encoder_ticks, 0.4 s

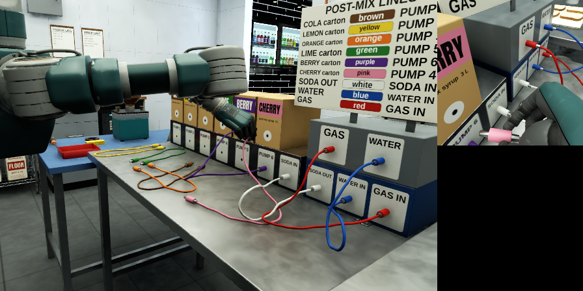R joints 98 33 -104 96 -132 96 -21, 665 -164 993, 60 6 -80, 10 -99 0, 4, tips 12 34 125, 15 60 126, 6 45 62, -10 43 56, -22 42 51. Torso joints 657. Base. Camera -117 -799 1195, 69 68 -23, 71 -71 3
3167,2429,863,3138,544,3140,1815,4,12,34,125,15,60,126,6,45,62,-10,43,56,-22,42,51,657,0,0,2048

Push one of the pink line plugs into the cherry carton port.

3148,2321,878,2949,584,3201,1845,0,15,48,121,18,45,121,6,45,62,-11,43,56,-22,42,51,657,0,0,2048
